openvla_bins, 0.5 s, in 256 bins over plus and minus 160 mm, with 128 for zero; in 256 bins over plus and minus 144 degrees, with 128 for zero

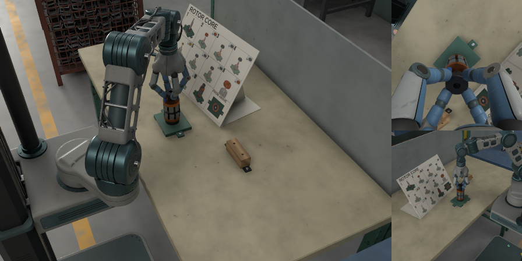R -85 -133 1453, 1 74 67, 92 -27 29, 32, tips 0 -25 156, 26 0 156, 0 26 157, -25 0 157. Base. Camera 1024, 0 -74 -67

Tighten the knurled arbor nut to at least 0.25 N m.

128 128 127 128 162 159 28 128 129 128 127 128 128 128 127 128 129 128 127 128 128 128
